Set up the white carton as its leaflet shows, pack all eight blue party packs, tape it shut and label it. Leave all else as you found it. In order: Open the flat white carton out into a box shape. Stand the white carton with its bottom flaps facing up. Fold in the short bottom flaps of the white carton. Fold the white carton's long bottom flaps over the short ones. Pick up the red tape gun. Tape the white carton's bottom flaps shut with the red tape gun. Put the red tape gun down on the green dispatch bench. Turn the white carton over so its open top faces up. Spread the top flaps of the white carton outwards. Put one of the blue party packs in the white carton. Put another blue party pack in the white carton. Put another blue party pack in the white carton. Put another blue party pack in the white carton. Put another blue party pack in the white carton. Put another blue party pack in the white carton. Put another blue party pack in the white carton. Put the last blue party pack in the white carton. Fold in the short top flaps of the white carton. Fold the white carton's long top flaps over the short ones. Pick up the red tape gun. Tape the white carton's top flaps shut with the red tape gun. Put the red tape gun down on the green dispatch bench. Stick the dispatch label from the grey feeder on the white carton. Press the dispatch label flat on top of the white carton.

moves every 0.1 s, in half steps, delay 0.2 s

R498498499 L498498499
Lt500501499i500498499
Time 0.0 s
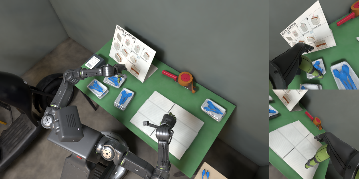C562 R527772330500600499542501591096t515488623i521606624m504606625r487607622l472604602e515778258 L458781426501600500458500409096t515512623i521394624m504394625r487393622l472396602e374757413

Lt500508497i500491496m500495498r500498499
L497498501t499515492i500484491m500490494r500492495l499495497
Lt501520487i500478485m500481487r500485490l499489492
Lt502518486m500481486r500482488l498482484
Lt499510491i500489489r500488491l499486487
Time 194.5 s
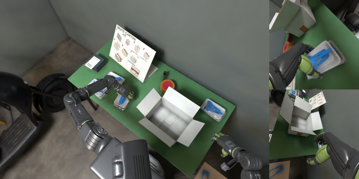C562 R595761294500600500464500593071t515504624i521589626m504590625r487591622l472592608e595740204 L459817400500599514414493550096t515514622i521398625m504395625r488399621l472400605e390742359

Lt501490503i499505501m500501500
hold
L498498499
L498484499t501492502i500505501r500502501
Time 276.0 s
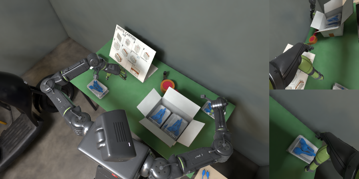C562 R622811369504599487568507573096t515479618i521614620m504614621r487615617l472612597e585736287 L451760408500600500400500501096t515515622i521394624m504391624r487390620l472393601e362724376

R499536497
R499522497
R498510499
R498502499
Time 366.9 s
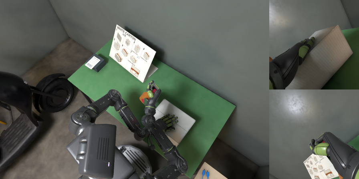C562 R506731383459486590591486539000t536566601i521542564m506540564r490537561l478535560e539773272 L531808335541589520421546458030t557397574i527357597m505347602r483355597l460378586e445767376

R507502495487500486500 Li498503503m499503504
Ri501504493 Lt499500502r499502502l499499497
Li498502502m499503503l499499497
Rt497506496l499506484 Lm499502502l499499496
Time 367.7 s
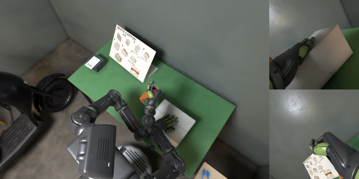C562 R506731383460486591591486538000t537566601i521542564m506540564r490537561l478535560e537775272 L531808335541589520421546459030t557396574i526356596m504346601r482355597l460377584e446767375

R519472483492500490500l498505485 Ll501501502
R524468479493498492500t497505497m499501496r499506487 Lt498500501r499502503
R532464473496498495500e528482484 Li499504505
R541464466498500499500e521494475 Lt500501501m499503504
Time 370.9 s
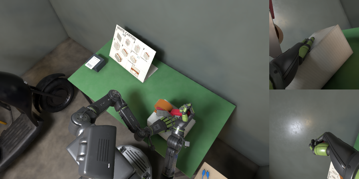C562 R551721345478438575591515539000t536565602i521542564m505540564r490536561l478534559e519794244 L531807334540589520421545459030t557397575i527357597m504347602r483355598l460377585e445767376

R499506502 L451478476498526503500t499499499i499500500m500501500r500500499e472476532
R507508492498500496500 L432486465497536505500i501498497m501499498r500499499e458472540
R519508483501500498500 L427494462497540505500i501497497m501497497e452472539
R532512473502500501500m500502496 L444508469497532505500
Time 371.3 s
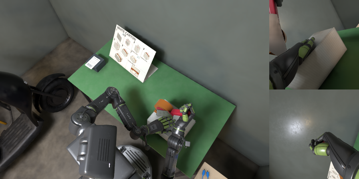C562 R551722345478437575591515539000t536565602i521542564m505540564r490537561l478534559e519794244 L524804331540591515415542469028t556397575i526359600m503349604r483356598l460377585e442764379

R542516464502500501500 L464520482498522503500
R551518456502500501500 L483530490i500499499
R556518452503500502500 L493530496i500499498
R560522449502500504500 L497524498501500503500i501501501m500501501r500501501
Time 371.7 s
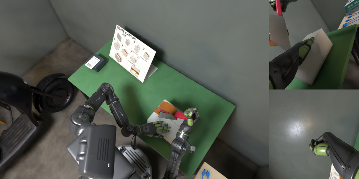C562 R558723338481434572590517540000t536565602i521542564m505541564r490537561l478534559e520794238 L513806325539592505409540487030t556396574i527356597m504346601r483355597l460377585e434760385

R563524449502500504500 L497518498m501502503
R567526444502502504500 Lm501503504r500503504
R570528444503502502500 Li502504504m501504505r500504505l500501502
R566524446502500501500r499505489 Lr500505506
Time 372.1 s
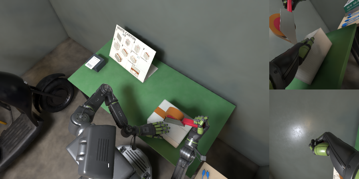C562 R573727326487428568589522541000t536565602i521542564m505541564r490537561l478534559e523791227 L513808325542591506410542488033t556396574i526353593m504343598r482352594l460376584e432763384

R562520450498500499500r499506488e536462438 Li502504504m502504505
R560518452498500496500i500503494m500501496 Li502505505m502505506l499501501
R560518452498500496500t498505497 Li502505505m502506506r501505506l500501501
R559518451498500496500 Li502505505m502506506r501506506
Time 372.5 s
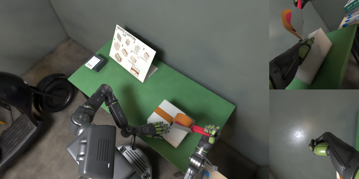C562 R585730316490425565587524542000t536565602i521542564m505541564r490536561l478534559e526788219 L513808325542590506411543488032t556396574i526354594m504344598r482353595l460376584e432763384

R556518452496502495500e535450448 Li503505504m502507508r501506506
R554518455496502495500 Li503503502m502506507r501506506l500501501
R552518459496500495500 Li503503502m502507507
R545516463e534448462 Li503502500m502508508r501506507
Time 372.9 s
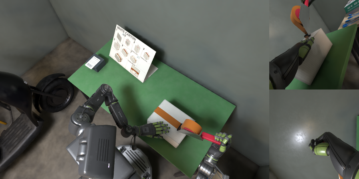C562 R597732305493422563587526542000t537565602i520542564m505540564r490537561l478534559e532780210 L514808325543590506411543488031t556396574i526355595m504345600r482354596l460377585e432763384

R537512468495500493500e530452469 Ll500501501
R532508473498502496500e521466480 Li503501499
R528502477502502501500e518472485 Li503501498
R527502478502500501500e518470485 Li502502500r501507508
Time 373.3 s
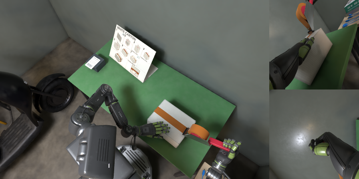C562 R607734297495420560586528543000t537565602i520542564m505540564r490537561l478534559e537773204 L514808325543590506411543488031t556396574i527355593m504345599r482354596l460377585e432763384

R523504481503500502500l499506485e513478489 Li501502501r501508509
R513514486e504492498 Li500502503m502508509l500502502
R501522498502500504500e498506503 Lm502509510r501509509
R492514507504498505500i501503493e490516508 Li499502504
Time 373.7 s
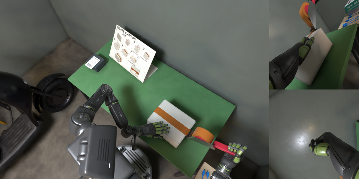C562 R613736293497419559586528543000t536565602i520542564m505540564r490536561l478534559e540768201 L514808325543590507411543488031t556396574i529356592m504345599r482354596l460377585e432763384

R484502512507500508500e487522511 Li499502504m503509510r501509509
R486494508508500510500e488520509 Li498502504m503509510
R489498507507498511500t497506497 Li498502504m503510511r501509509
R493508508509500512500
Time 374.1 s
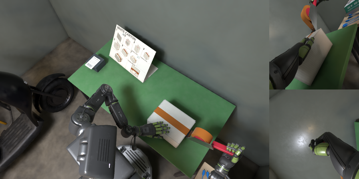C562 R611739293498419558585528543000t536565602i521542564m505540564r490537561l477534559e539769202 L514808325543590507411544488031t556396574i528356594m504345600r482355597l460378585e431763384

R493518508509500512500 Li499503504m504510511r502509509l501501501
R494528506t498506496 Li499503504m504510511r503509509
R496530507i501504493 Li499503504
R496530507 Li498503505m504511511r503509509l501500500
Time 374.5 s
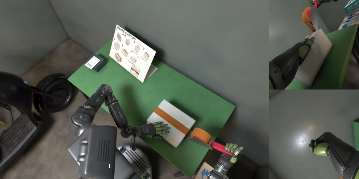C562 R611742293497419558585528544000t536565603i521542564m505540564r490536561l477534559e538770202 L513808325544590507411544488030t556396574i527356595m503346601r481355597l460378586e431763384

R495528504 Lm505511511
R495522504t498507496
R494514506 Li498503503m505510510r503508509l500499500
R496506507 Li498503504
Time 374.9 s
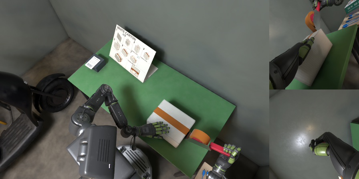C562 R611749294497419558585528544000t536565602i521542564m505540564r490536561l477534559e538772204 L514807325544590507411544488030t556396574i527356596m503346602r482356598l461378586e431763384

Lm505510509
Rr500506489 Li498503503m505509508r503507508l500500499
Li498504504m505509509r503508508
R492492507507500511500t499507496 Lm505510509r503509509l499500500
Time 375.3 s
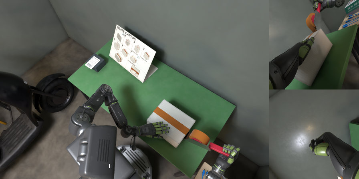C562 R611751294497419558585528544000t536565602i521542565m505540564r490537561l477534559e538772204 L513808325544590506411545488030t556396574i527356596m504347602r482355598l460377586e431763384

R476474521502500504500 Lr504511511l499499499
R459456534494500494500 Lr503508508l499499498
R447446543490500489500i501504492m500502495 Li497504504m505509510
R441444549489500487500 Lr503509508
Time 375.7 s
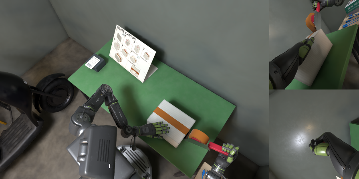C562 R608748296494421561586526543000t536565602i521542565m505540564r490537561l477534559e538772204 L514807325544590507411545488030t556396574i527356596m504347602r482356599l460377586e431763384

R439446553487500486500t498507495 Lr503508507
R437450551487500486500i501505492 Lr503507507l500499498
R438458550489500487500 Lm505509509r503506506l500498497
R445462547490500489500 Li497504505r503507507
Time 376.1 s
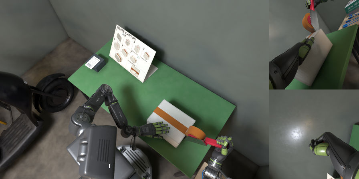C562 R597738306480434573590517540000t536565602i521542564m505540564r490537561l477534559e539770202 L514807325544590507411544488030t556396574i527356596m504347602r482356598l460378587e431763384

R471466525492500493500 Lr503506507
R500464500494500494500 L494516499l500498497
R508452491496500495500 L493502505i497505505m505509509l500498496
R502436497496500495500 L493482512r503506506l500498496
